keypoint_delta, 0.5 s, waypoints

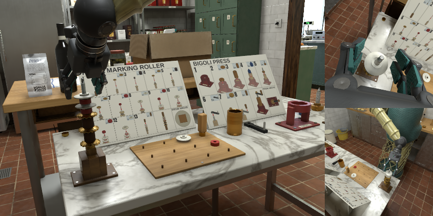R -213 123 687, -38 71 60, 84 -1 54, 66. Camera 373, -1 27 96, 100 4 0

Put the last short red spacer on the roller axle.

R531490460498500500498500501
